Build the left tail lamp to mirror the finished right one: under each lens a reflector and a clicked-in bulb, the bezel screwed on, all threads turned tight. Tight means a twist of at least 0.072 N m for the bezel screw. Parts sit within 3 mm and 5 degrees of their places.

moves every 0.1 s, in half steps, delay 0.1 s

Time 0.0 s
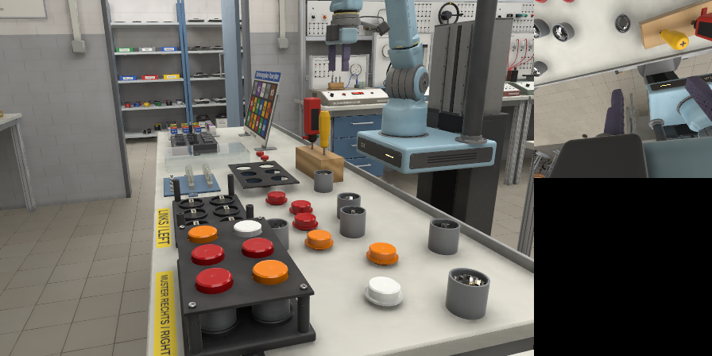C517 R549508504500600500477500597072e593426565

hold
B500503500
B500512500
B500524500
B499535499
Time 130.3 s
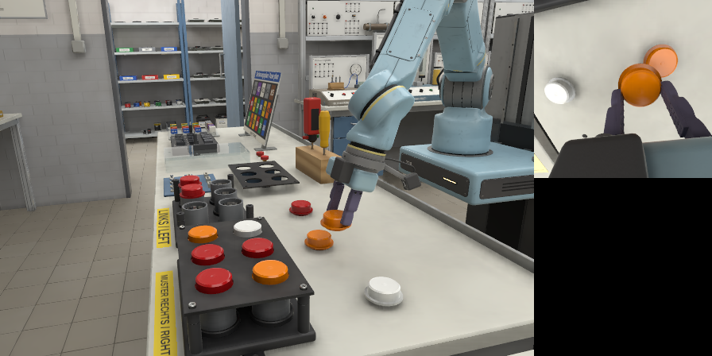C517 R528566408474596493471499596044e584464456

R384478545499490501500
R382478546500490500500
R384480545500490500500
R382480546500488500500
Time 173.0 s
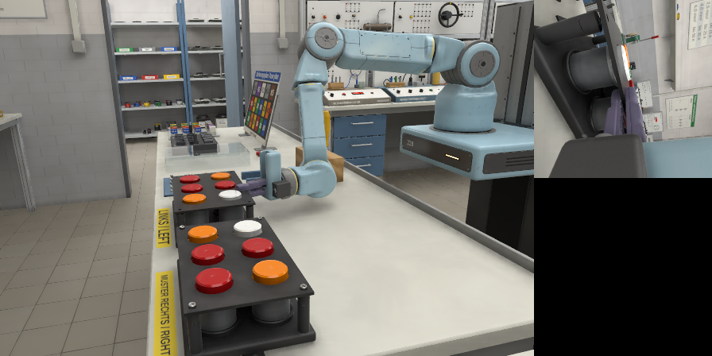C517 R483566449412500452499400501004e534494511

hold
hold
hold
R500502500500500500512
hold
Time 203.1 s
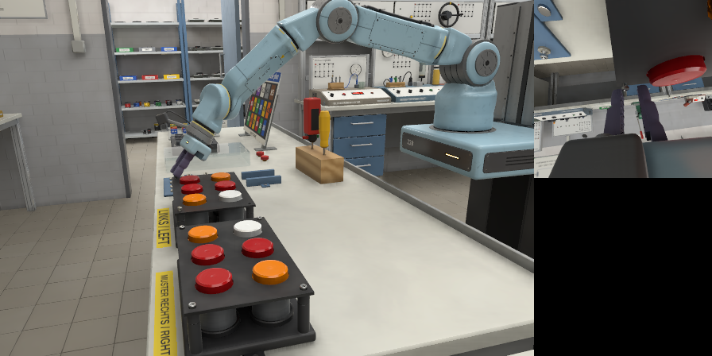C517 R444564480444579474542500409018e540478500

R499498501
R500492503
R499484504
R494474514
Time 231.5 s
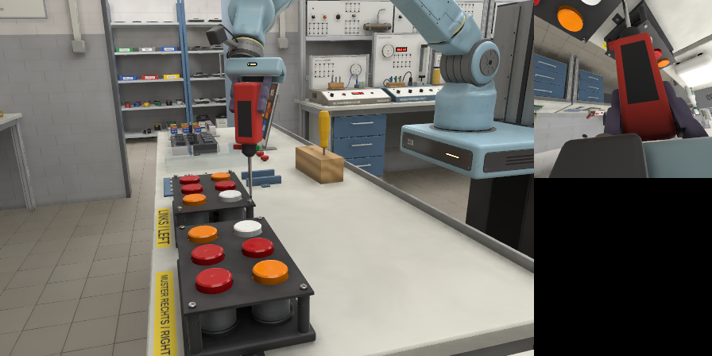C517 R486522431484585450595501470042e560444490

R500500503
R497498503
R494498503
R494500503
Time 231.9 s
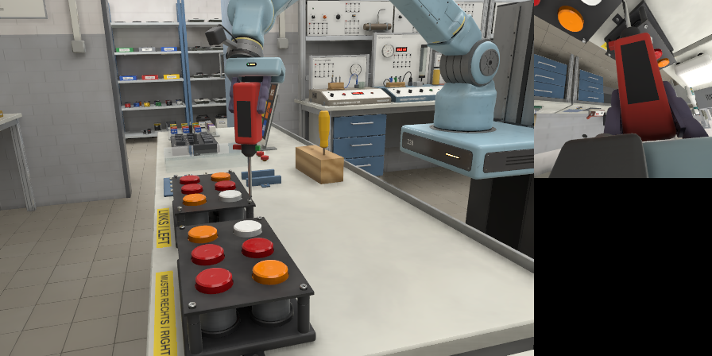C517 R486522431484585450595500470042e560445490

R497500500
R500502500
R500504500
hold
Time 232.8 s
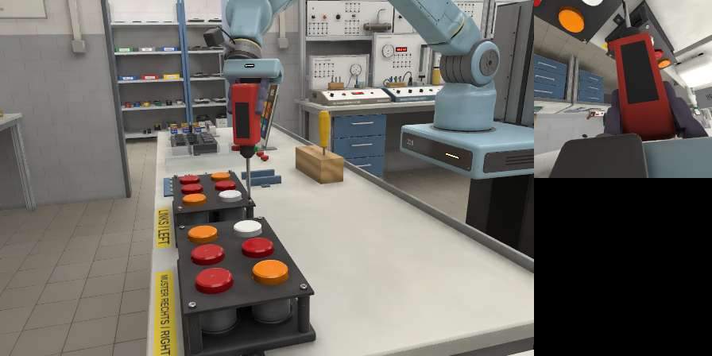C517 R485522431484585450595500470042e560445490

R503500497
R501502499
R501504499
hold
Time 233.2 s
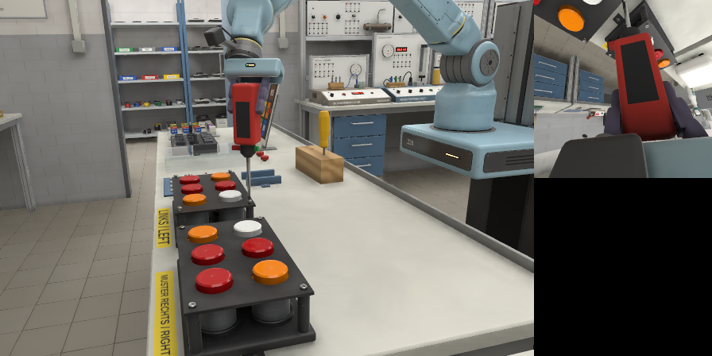C517 R486522431484585451595501470042e560445490

R501502499
R500500500
hold
hold
R500508500
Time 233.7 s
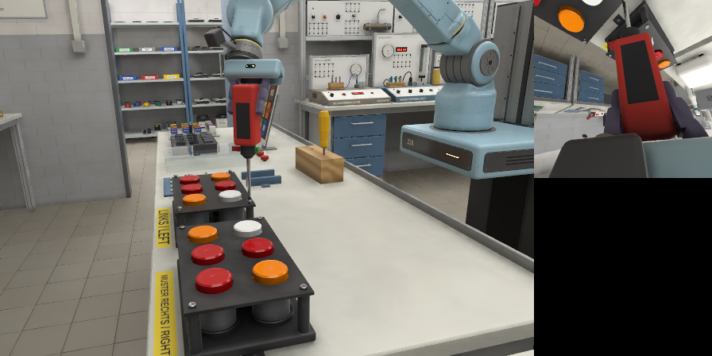C517 R486522431484586451595501470042e560445490

R501514501
R501518501
R500520500
hold
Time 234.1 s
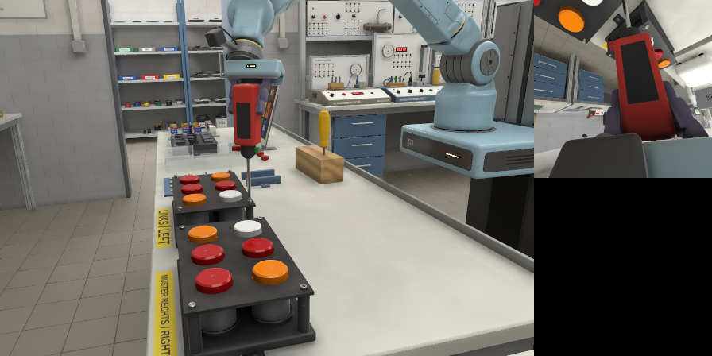C517 R486522431483585450595501470042e560445490

hold
hold
hold
hold
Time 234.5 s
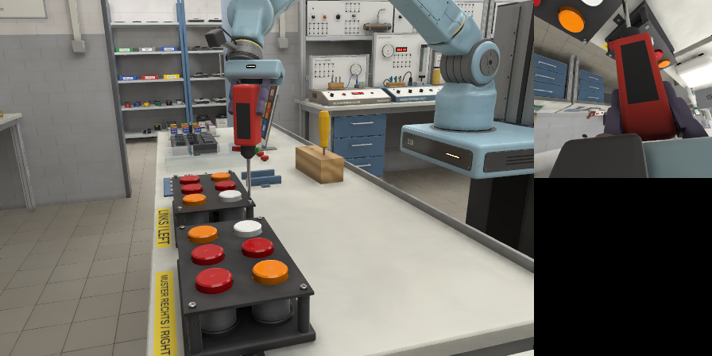C517 R486522431484585450595501470042e560445490

R499520499
hold
R501520499
R501520499
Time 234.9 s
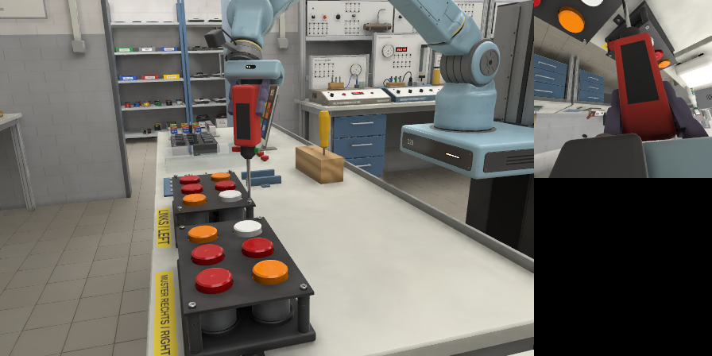C517 R486523431484585450595501470042e560445490

hold
R499520499
hold
hold
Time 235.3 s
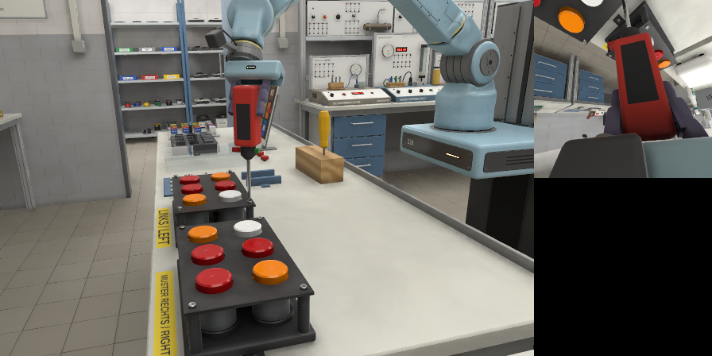C517 R486523431484585450595501470042e559445490

hold
R500520500
hold
hold
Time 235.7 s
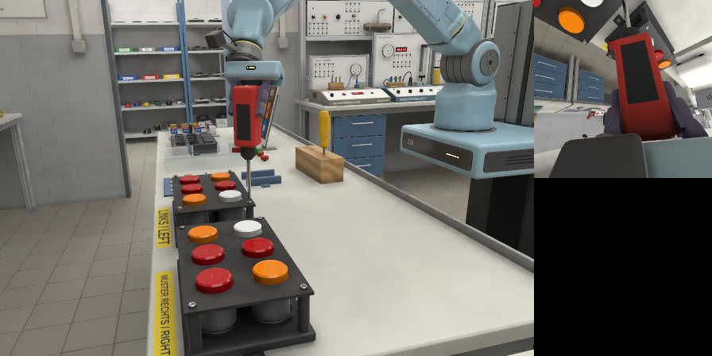C517 R486523431484585450595501470042e559445490

R500520497
hold
hold
R500520500
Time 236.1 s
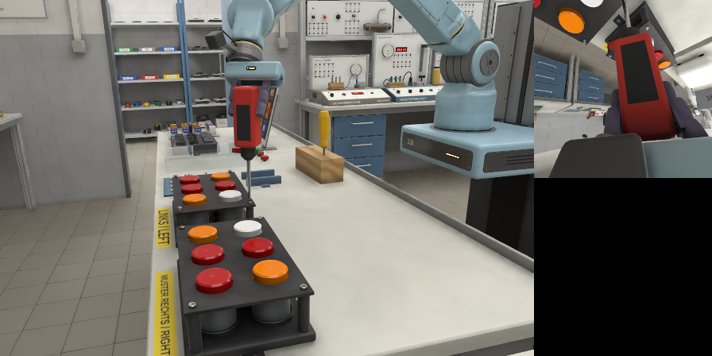C517 R486523431483585450595501470042e559445490

hold
R500520500
hold
hold
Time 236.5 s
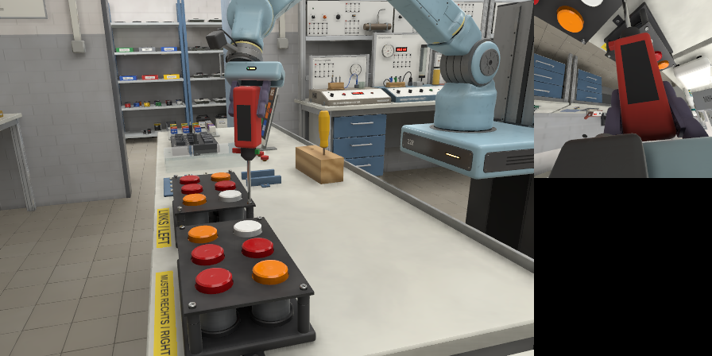C517 R486523431484585450596501472042e559446490

hold
hold
R499522499
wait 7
R500512497500496497500
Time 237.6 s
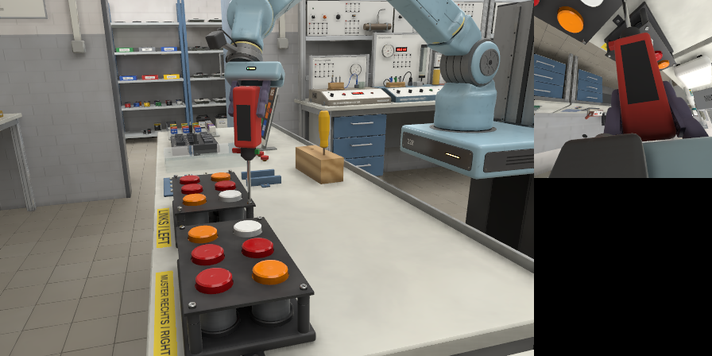C517 R486523431484585450596501471042e559446490

R500500497500488497500
R500488497
R499474499
R489460497500500500500
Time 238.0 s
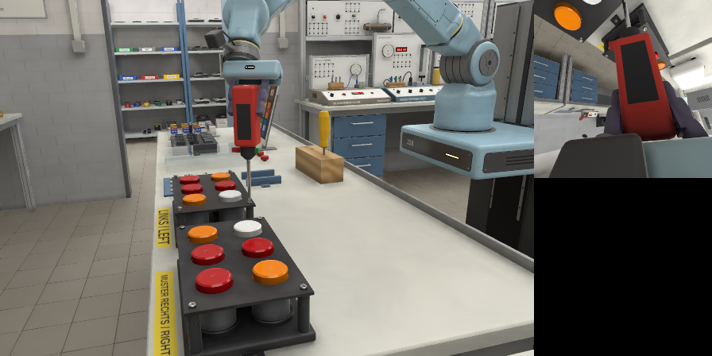C517 R486521430488585449597500476042e559446491

R477462497501504501500
R470476498504518499500
R466490497504534496500
R458502494504544499500
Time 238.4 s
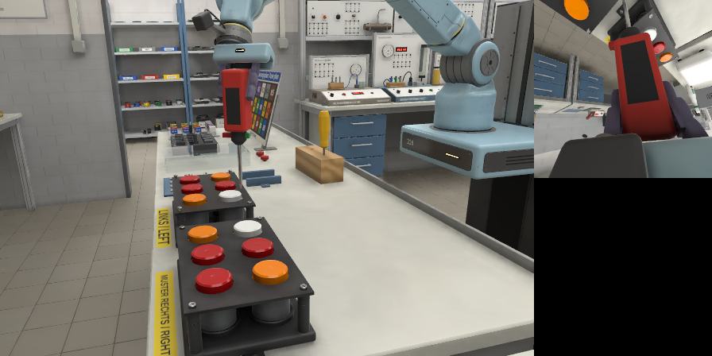C517 R481516430484587452595500467042e559447489

R445506495503548500500
R438510494501550501500
R432510494501550501500
R434510493499550504500
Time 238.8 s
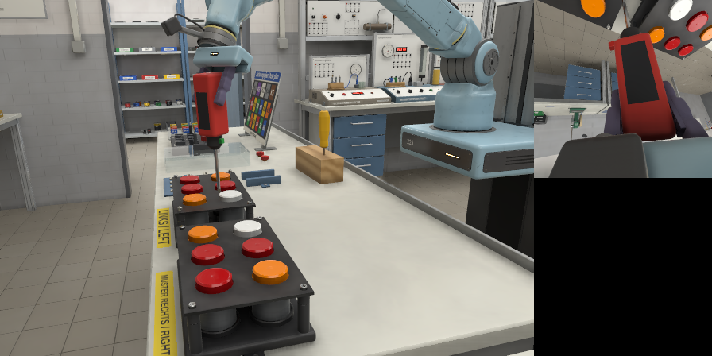C517 R466518429468588465573500432042e557459477

R439510493497548506500
R452508494496538507500
R466504494496526504500
R482500498497514503500
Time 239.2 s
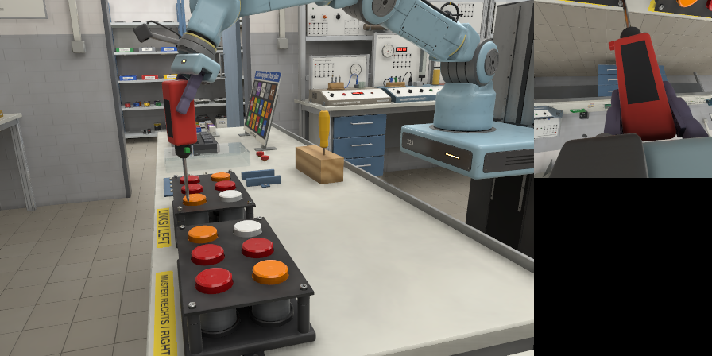C517 R456520427456586474551500414042e553472472

R493500501
hold
hold
R496500501
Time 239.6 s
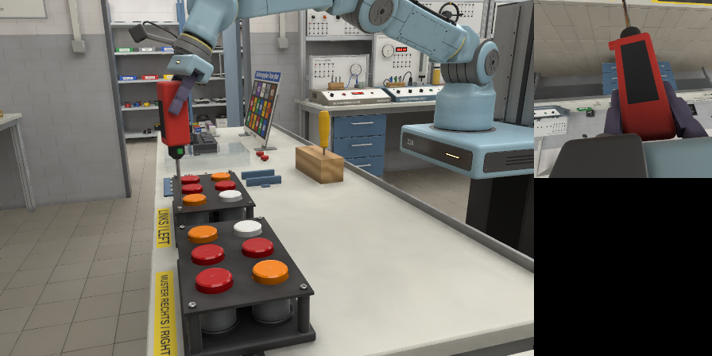C517 R455520427455586475550500413042e553474472

R494502503
R494506503
R499506501
R501504499
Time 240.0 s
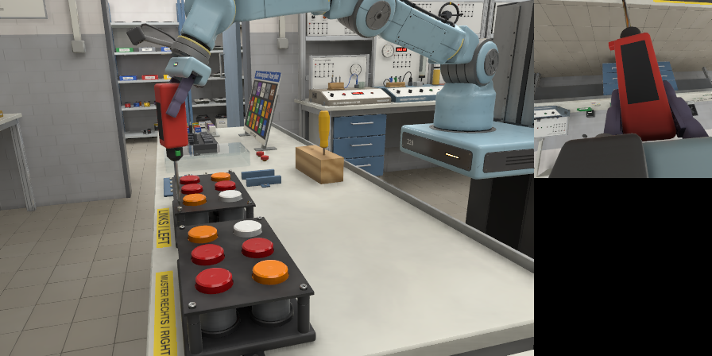C517 R454521428455586475550500413042e552475473

R501502499
hold
hold
hold
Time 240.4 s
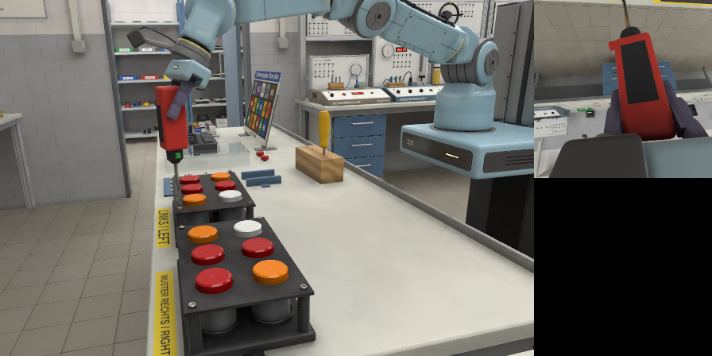C517 R454522427455586475550500413042e552476473

R501508501
R500518500
R500520500
R497522500
hold
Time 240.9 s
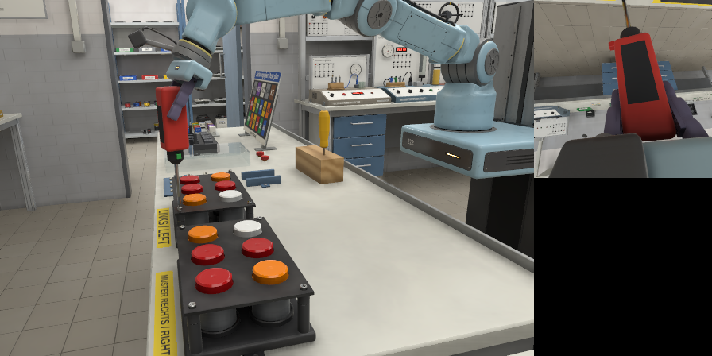C517 R454522428455585474550500413042e552475473

hold
R499522499
hold
R499522499
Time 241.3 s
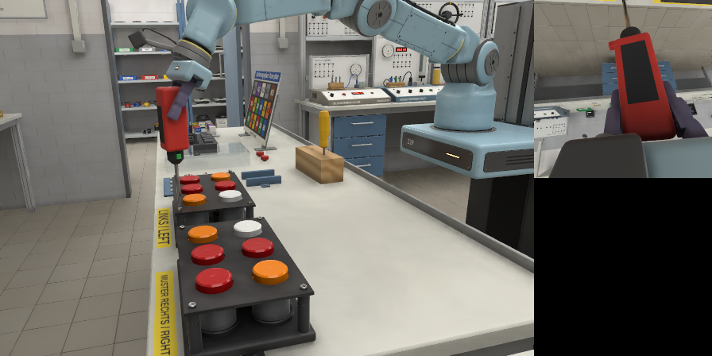C517 R454523428455585474550500413042e552475473

hold
R499524499
hold
hold
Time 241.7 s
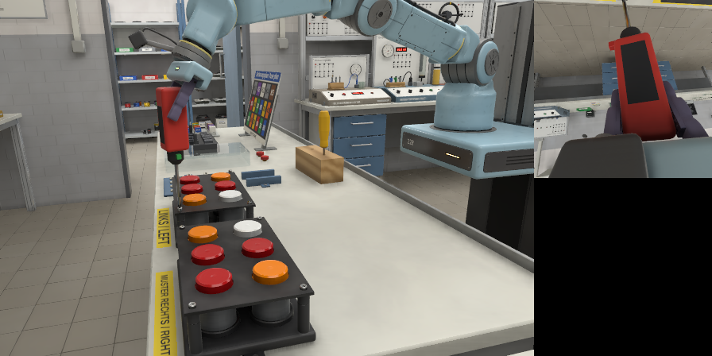C517 R454523428455585474550500413042e552475473

hold
hold
hold
hold
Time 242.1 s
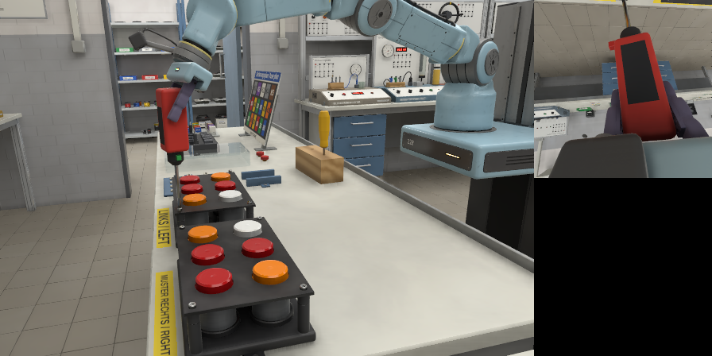C517 R454523428455585474550500413042e552475473

R499522499
hold
hold
hold
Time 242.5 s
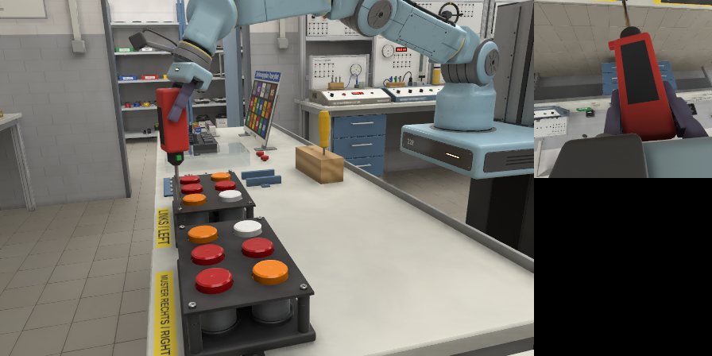C517 R454523428455585474550500413042e552475473

hold
R497522500
hold
R499522499
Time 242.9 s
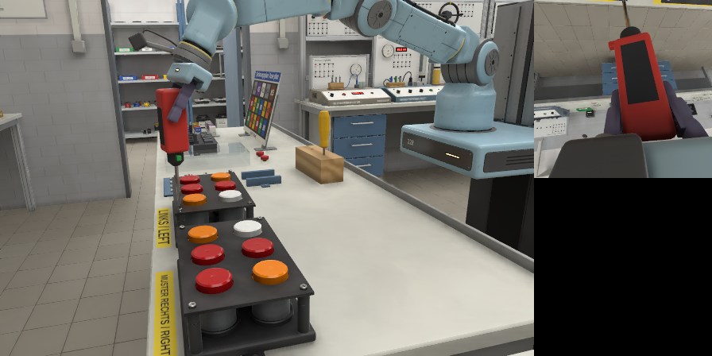C517 R454523428455585474550500413042e552475473

R499522499
hold
hold
R500522500
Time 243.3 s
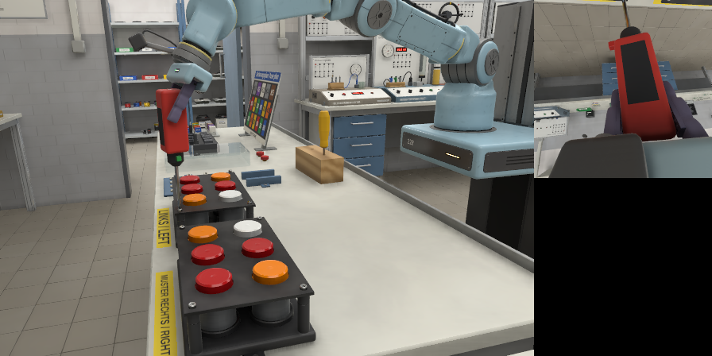C517 R454524428455585474550500413042e552475473

hold
R499522499
hold
R497522500501502499500
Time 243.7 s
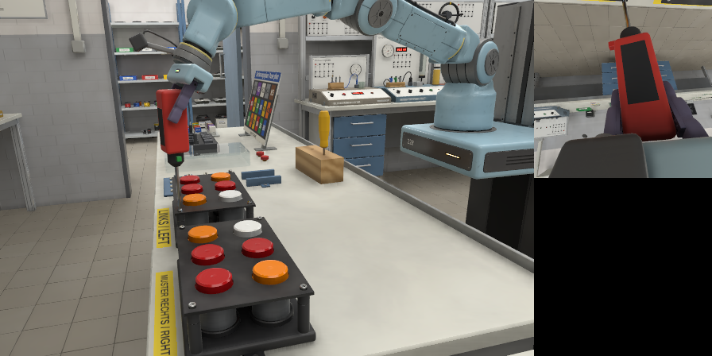C517 R454524428455585473550500414042e552475473

hold
hold
hold
hold
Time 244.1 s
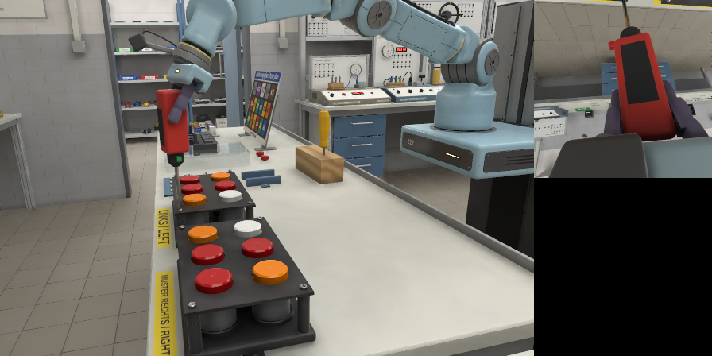C517 R454524428455585473551500414042e552476473

hold
R499522501
hold
hold
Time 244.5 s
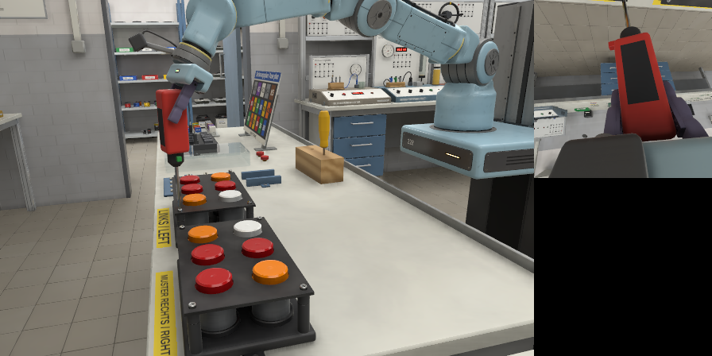C517 R454524428455585473551500414042e552475473

R499512499501498499500
R497500497501490499500
R497488497
R499472504500496500500
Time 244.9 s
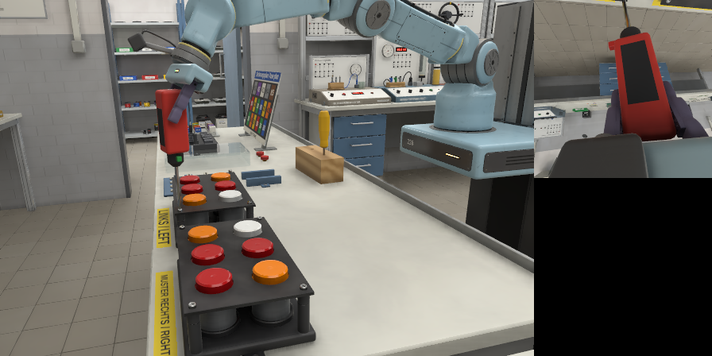C517 R454524427456585472554500416042e551476474

R494452528
R487446558
R478466595
R474496619500502500500
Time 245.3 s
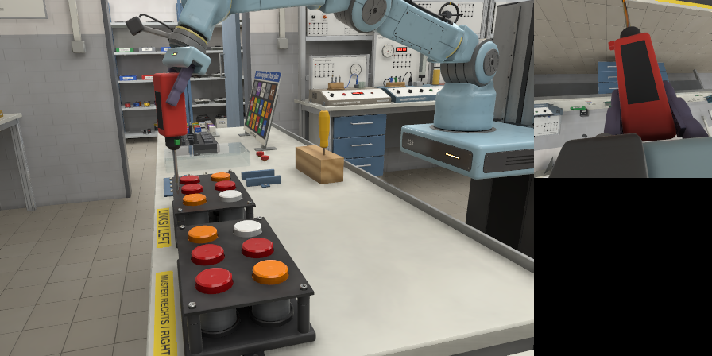C517 R452514436456585471555500417042e550469480

R471514633
R471518633
R473520631
R474518624
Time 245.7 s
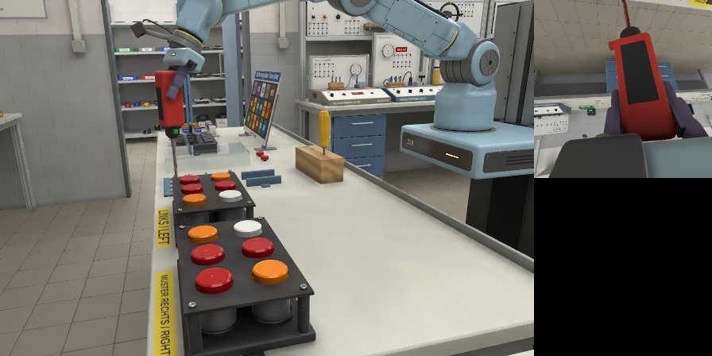C517 R446517460456585472555500416042e548464491

R480514602499502499500
R486510571
R493506535
hold
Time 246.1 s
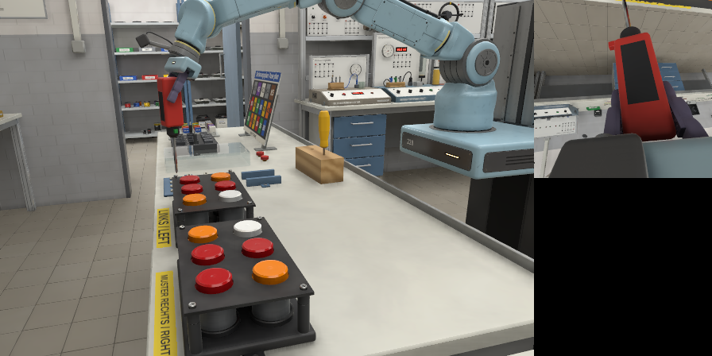C517 R441521483456585471554500416042e544464504

hold
hold
hold
hold
hold
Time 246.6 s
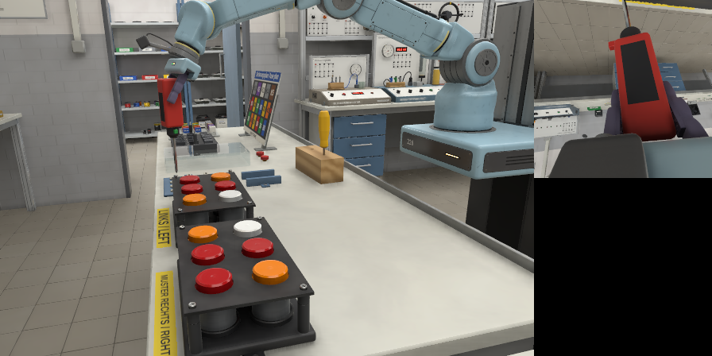C517 R441521483456585472554500416042e544464504

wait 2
R500498497
R496500496
R496502496
R499506499
R501504501
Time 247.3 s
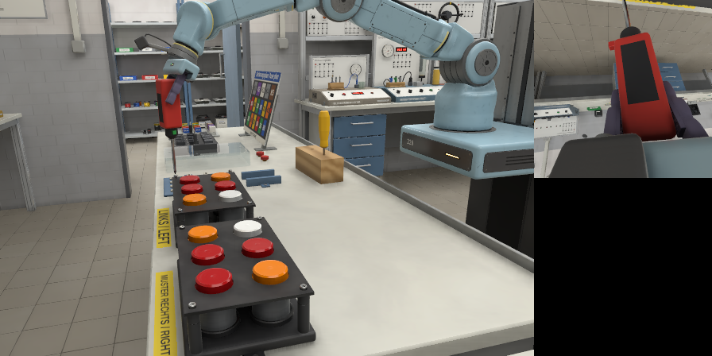C517 R440521483456585472554500416042e543466504

R501504501
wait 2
R500498500500500500500
hold
R501500499
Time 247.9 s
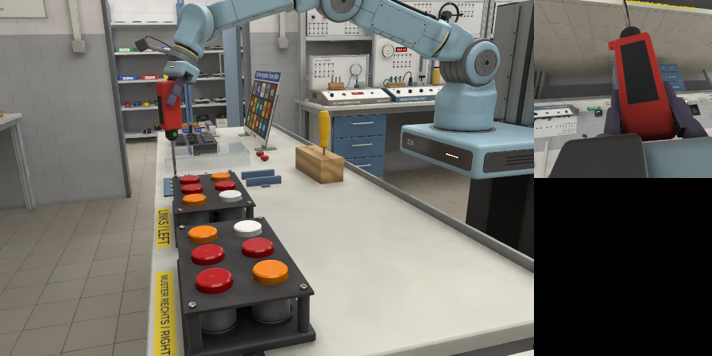C517 R440522483456585472554500416042e543466504

R501508499
R500516500
R500520500
R500522500
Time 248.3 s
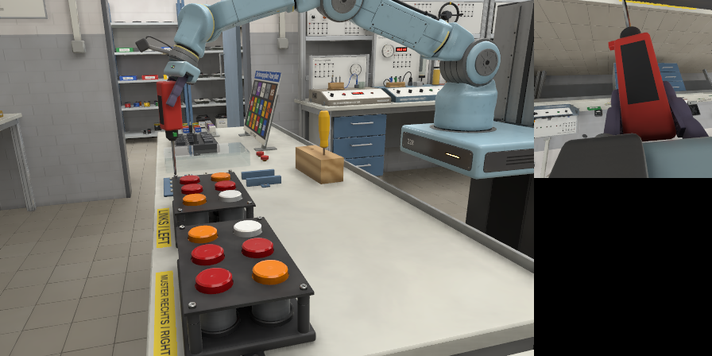C517 R440522483456585471554500416042e543466504

hold
hold
R499522499
R499522499
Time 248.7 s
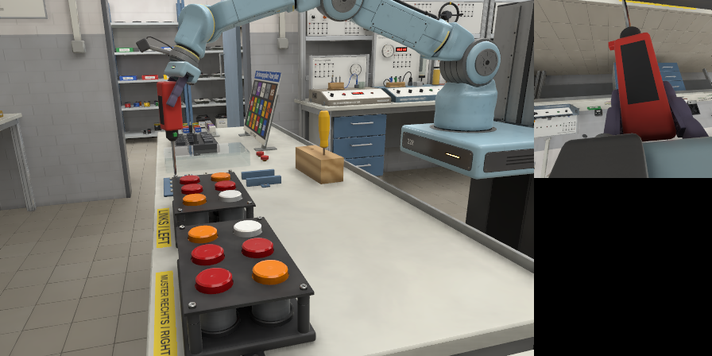C517 R441523483456585471554500416042e543466504

hold
R499522499
hold
hold
